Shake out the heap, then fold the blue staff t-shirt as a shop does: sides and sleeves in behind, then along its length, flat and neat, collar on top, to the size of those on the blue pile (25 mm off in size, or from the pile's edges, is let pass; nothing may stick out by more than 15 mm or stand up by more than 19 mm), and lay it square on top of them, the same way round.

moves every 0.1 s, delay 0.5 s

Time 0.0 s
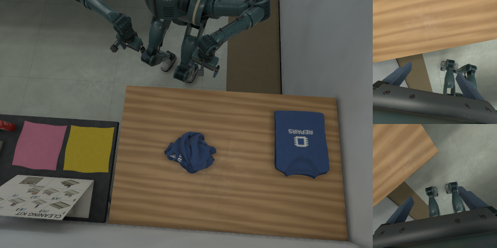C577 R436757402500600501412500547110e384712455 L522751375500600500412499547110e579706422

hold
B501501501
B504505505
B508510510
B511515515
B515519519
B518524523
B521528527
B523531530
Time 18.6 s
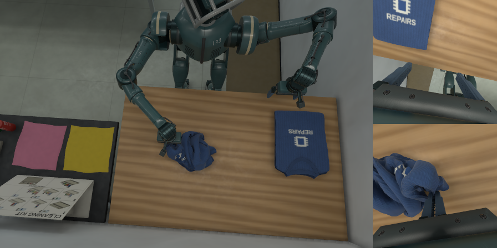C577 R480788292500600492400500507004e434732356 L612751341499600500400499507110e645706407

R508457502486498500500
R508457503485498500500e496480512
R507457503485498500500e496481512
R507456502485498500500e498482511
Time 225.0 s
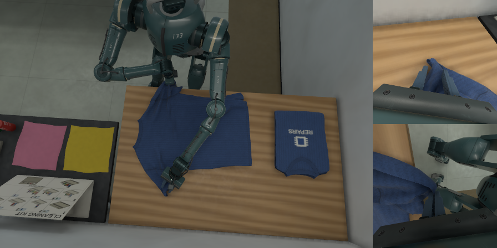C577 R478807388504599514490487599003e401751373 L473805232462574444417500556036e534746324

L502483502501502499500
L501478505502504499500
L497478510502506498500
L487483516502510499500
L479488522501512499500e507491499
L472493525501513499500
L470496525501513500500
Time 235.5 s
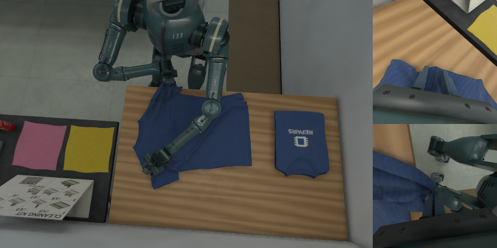C577 R478805387505599513490488599003e400750373 L446802257448580470450500587037e529745324

R499488489498502491500 L529482540505510499500
R499489489498503492500 L529485543505510499500e541491509
R498490489499503492500 L528488544505510499500
R498491488499502491500 L526491545505510498500
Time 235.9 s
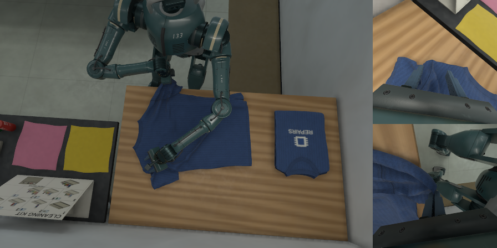C577 R477799385515598511492490599003e393748376 L451791262446581477458498591056e541738322

R498492488499502491500 L522496544504509498500
R498493489499502492500 L519498542504509498500
R498493488498502493500 L518500542504508498500e522496511
R497494488498501493500 L517501542504507498500
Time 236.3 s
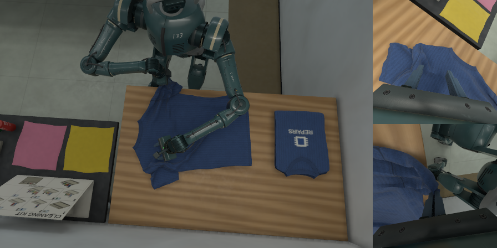C577 R477792380530595507495494600003e386748380 L465782281446584492473491596056e559735325

R497494488499501493500 L516501542503507499500
R497494488499502493500 L516501543503507499500
R497494488499502493500 L515500543503507498500
R497495488499501493500 L514500544503507498500
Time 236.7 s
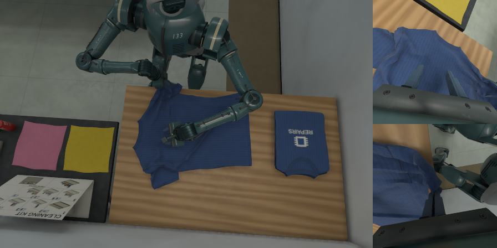C577 R476788374542591505498496600003e380749386 L475779300448585504486486598056e572733330

R497496487498501493500 L514501545503507498500
R497496487498502493500 L513502546503507498500e513495510
R497496487499502493500 L511502547503506498500
R497497487499501493500 L510501546503506499500
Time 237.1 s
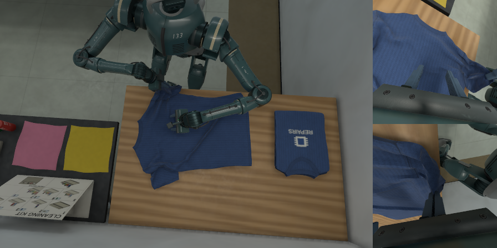C577 R475786369551586501500499600003e376750391 L483780318451586513496482598056e581733335

R497498489499501495500 L508502538503505499500
R498499492499501496500 L505501527502504499500
R499500496499501498500 L503501514
hold
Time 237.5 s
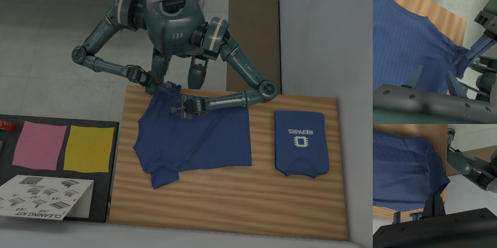C577 R473784364560580498502501600003e373751395 L489780338455587521505479598056e588732340

hold
hold
L499500500
hold
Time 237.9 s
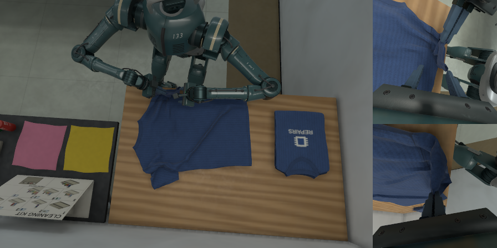C577 R472783359566575496504502600003e371753398 L492781353458587527511475596056e591732343

hold
L496502501500501500488
L492504502
L487507503
